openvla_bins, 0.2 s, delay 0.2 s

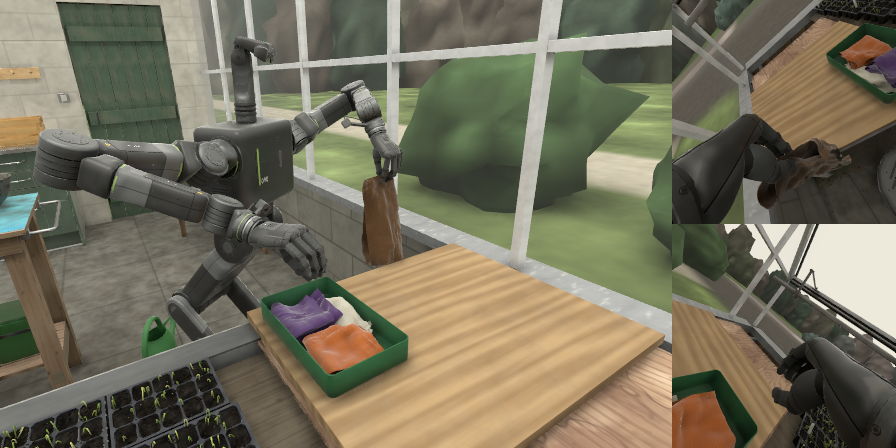R -44 94 787, 55 83 7, 72 -43 -54, 20, tips 15 30 124, 21 64 125, 4 65 125, -12 65 122, -27 67 109. L 151 -145 1264, 1 92 40, -56 -33 76, 0, tips 15 -35 125, 22 -50 126, 4 -50 126, -12 -47 122, -28 -50 109. Base. Camera 1379, -4 -93 -36

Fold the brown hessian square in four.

128 128 128 128 128 128 53 128 128 128 128 128 128 128 128 128 128 128 128 128 128 128 128 128 128 128 128 128 0 128 128 128 128 128 128 128 128 128 128 128 128 128 128 128 128 128 128
